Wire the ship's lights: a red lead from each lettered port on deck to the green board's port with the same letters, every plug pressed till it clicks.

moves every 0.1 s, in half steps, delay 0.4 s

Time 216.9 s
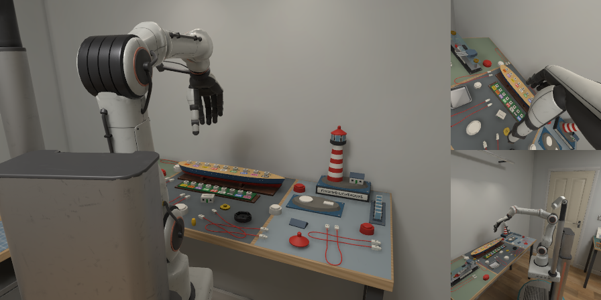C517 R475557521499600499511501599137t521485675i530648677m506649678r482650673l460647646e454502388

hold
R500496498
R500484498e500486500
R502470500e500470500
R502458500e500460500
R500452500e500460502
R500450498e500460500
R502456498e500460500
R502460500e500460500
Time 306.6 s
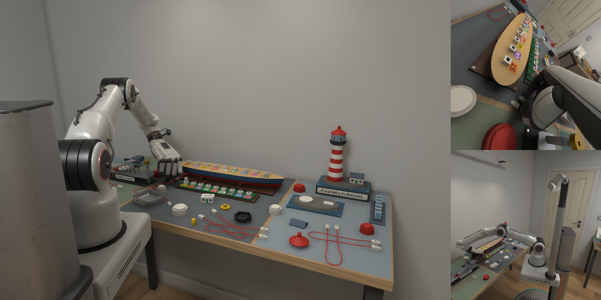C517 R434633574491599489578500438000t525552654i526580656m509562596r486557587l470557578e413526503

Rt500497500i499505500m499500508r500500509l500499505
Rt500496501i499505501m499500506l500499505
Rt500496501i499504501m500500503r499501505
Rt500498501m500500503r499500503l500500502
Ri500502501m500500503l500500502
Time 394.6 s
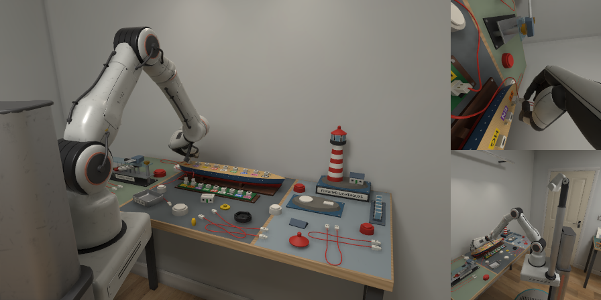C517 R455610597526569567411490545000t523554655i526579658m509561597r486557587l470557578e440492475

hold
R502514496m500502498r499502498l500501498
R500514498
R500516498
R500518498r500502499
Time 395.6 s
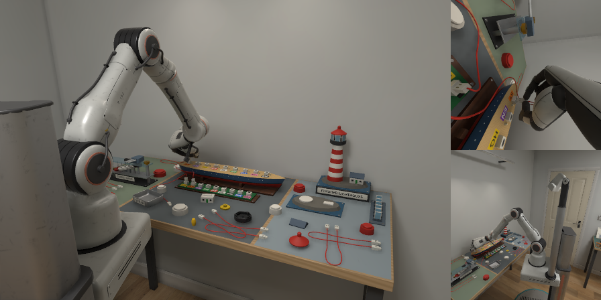C517 R455610597526569567411490545000t523554654i527579658m509564589r486560580l469559572e440492475

R500512496t502509496i501490495
R500502498t501500500i500499500
R500502498t500499500i500501500
Rt500498500i500502500
R502502498t500497500i500503500
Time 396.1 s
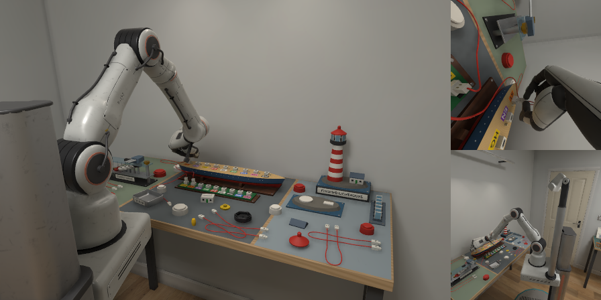C517 R455610598526569568411490545000t522554654i527579658m509564589r486561579l469559572e440493476

Rt500497500i500503500
R502496496t501494500i499507499m500499506r500498505l501498505
R500492494t501497500i498505499m500498510l500498504
R500490494498498500500m500498510r500497509l501497508
R500492494i499500500m500500508r500499506l500499505
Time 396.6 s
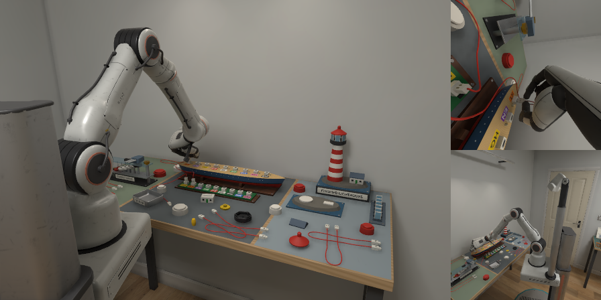C517 R455611598527569567411490545000t523552654i527581658m509564589r486561579l469559572e440492475

R502494496i500499500m500500506r500500505l500500504
Ri500499500r500500503l501500502
Rt501500501r500500503l501500502
Rl501500502
Rt501502500i500497500m499501501r500499502l500499503
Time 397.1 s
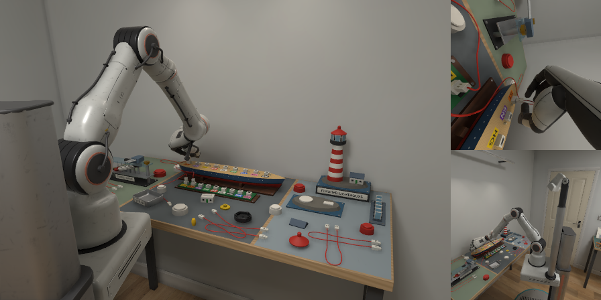C517 R455609597526570567411491545006t523547654i525587657m509561601r486558589l469556580e439491474

Rt500505500i500495500
Ri500495500
Rt500504500i501494500l501500500
Rt500503500i501494500
Rt500503500i501494500
Rt500503500i500494499
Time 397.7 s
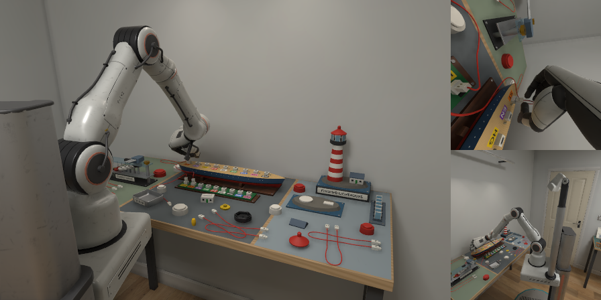C517 R455609597526570567411491545003t525549655i525584657m509562605r486557593l469555585e439491474

Rt500502498i500496497
Rt501509494i502490493m500500497r500500497l500501497
Rt503516490i504484489m500500495r500500496l501500496
Rt503518490i504482489r500500496l501501496
Rt503519490i504481489m500500495r500500496l501501496
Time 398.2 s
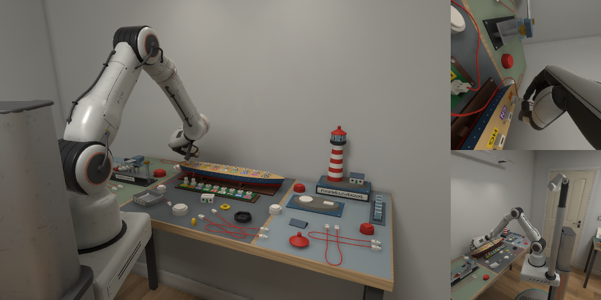C517 R455609597526570567411491544000t524554656i526578658m508562605r486557594l470555585e439491474

Rm500500496r500500496l501501496
Rm500500496r500501496l500501497
Rm500500496r500501496l500501497
R500502498m500500496r499501496l500501497
R500504498m500500496r499501496l500501497
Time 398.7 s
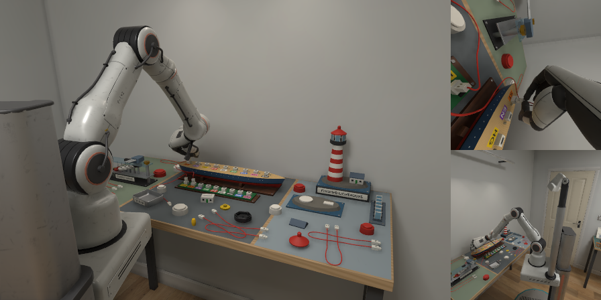C517 R455609597526570567411491544000t524553655i526578658m509562600r486557588l470556580e439491474

R500506498i504481488m500501496l500501497
R500508498r500502498l500501498
R500510498m500502498
R502512498
R502514496r499502499
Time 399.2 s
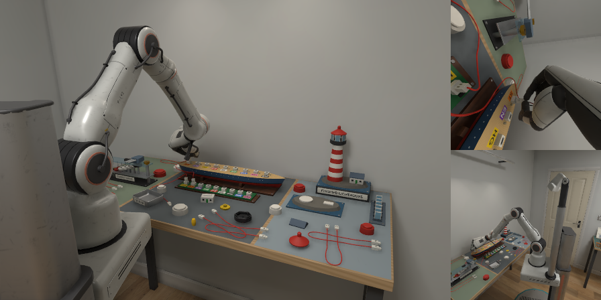C517 R455609597526570567411491544000t524553655i526578658m509562593r486558582l470558574e440491474

R502514496
hold
hold
R500514498
R498516498
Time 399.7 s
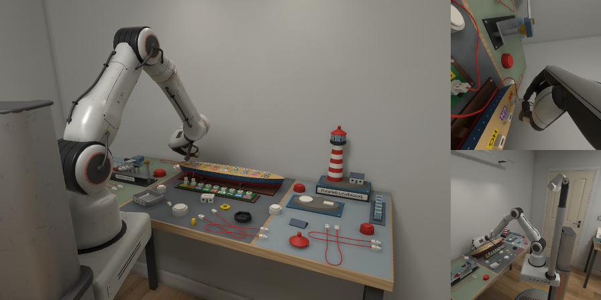C517 R455610597526570567411490544000t523554655i526578658m509564589r486560580l469559572e440492475

R498518498
R500520498
R500524496
R500526496
hold
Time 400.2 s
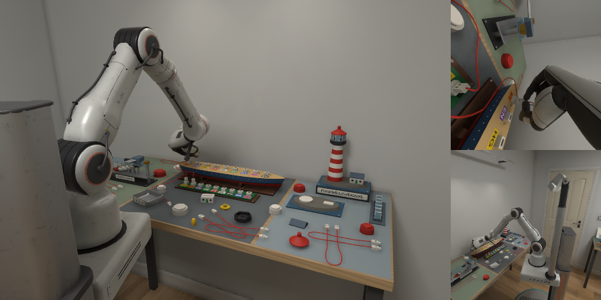C517 R455610597526570567411490544000t523554654i526578658m509564589r485561580l469559572e440492475

hold
hold
R502512496t506517492
R502502498t506511495i503486491m500499503r500499502l501499502
R502502498t504501499i500498496m500497510r500497509l501498505
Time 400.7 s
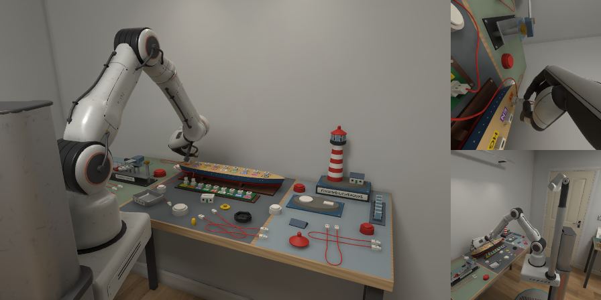C517 R454610598526570567411490544000t521555654i526579658m509564589r485561580l469559572e440492476

R502502498t503494501i499506498m500499510r500498507l502496508
Rt503492501i499508499m500499506r500498510l501498509
Rm500500503r500499507l500499506
R500494496t500497500m500500503r500499504
R502492494m500500503r500500502l500500502
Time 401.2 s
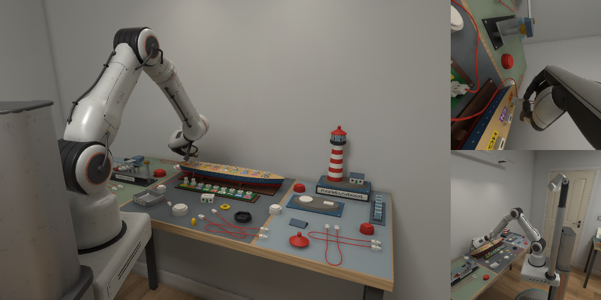C517 R454610598526570567411491544000t522554654i526579657m509563594r486559583l469558575e439492475

R504492494i500499500m500500503
R504492496m500500503
hold
hold
hold
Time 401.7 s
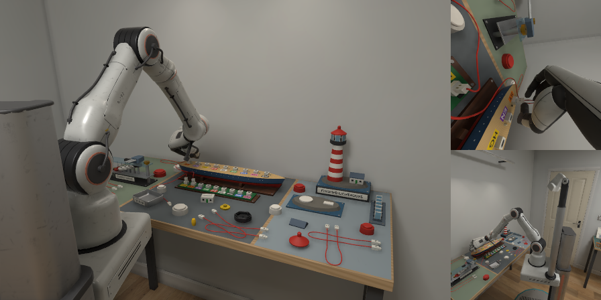C517 R454610597526570567411491545007t524547654i525587657m509562602r486557593l469555584e439492475

Rt500505500i500495500
R500498496
Ri500495500
Rt500503500i501495500
Ri501495500
Rt500503500i501494499
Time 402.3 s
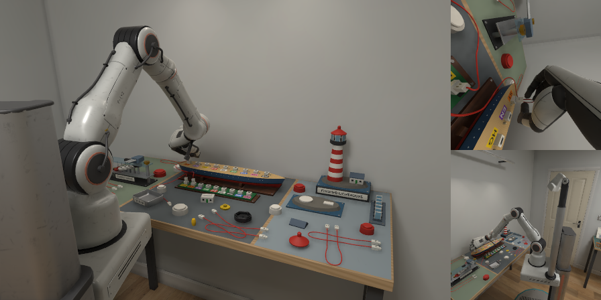C517 R455609597526570567411491544003t524549654i525584657m509562605r486557594l469555585e439491474

Rt500504500i500494499
Rt500504500i500495499
Rt500504500i501495500
Rt500499500i501495499
Rt500500499i500498499
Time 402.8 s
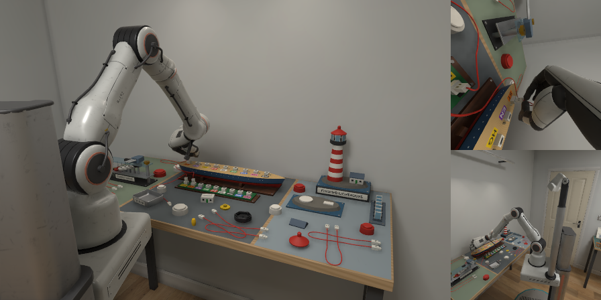C517 R455609597526570567411491545000t524554655i526577657m509562605r486557594l469555585e439491474

Rt501508496i501493496m500500499r500500498l501500498
R500504498t502516492i502488492m500500496r500500496l501501496
R500506498t503520489i504483489m500500495r500500496
R500508498t503519490m500500495r500500496l501501496
R500510498m500500495r500500496l501501497
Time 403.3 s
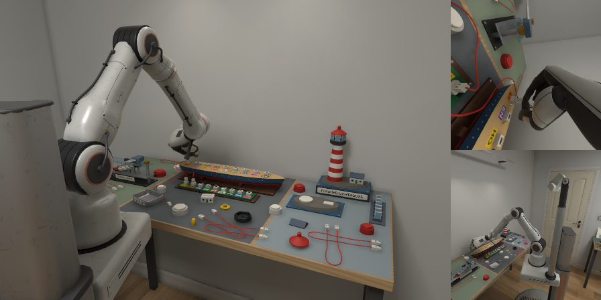C517 R455609597526570567411491545000t524554655i527574657m509562605r486557594l469555585e439491474

R500512498m500500496r500501496l501501497
R500514496m500500496r500501496l500501497
R500516496m500500496r500501496l500501497
R500518496m500500496r500501496l500501497
Rm500500496r500501496l500501497
